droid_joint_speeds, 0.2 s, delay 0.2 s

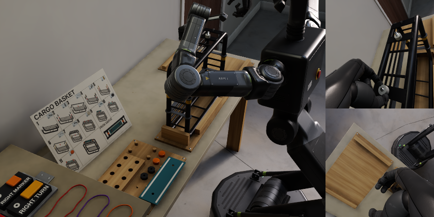R joints 136 72 -102 114 -76 98 37, 430 -347 392, 79 8 -61, -61 -6 -79, 41, tips 15 19 124, 24 75 125, 6 75 125, -10 40 66, -21 39 60. L joints 113 56 -72 123 99 -78 28, 386 135 400, 2 0 -100, -71 70 -1, 8, tips 16 -31 125, 15 -64 126, 7 -43 67, -10 -42 60, -22 -40 54. Torso joints 242. Base. Camera -310 1408 1180, 44 -67 -60, -83 -55 0

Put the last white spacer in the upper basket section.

[0.00, 0.00, 0.00, 0.00, 0.00, 0.00, 0.00, 0.56, 0.000, 0.000, 0.000, 0.000, 0.000, 0.000, 0.000, 0.000, 0.000, 0.000, 0.000, 0.000, 0.000, 0.000, 0.000, -0.01, -0.01, -0.01, 0.00, -0.01, 0.01, 0.01, 1.00, 0.000, 0.000, 0.000, 0.000, 0.000, 0.000, 0.000, 0.000, 0.000, 0.000, 0.000, 0.000, 0.000, 0.000, 0.000, 0.000, 0.000, 0.000, 0.00]
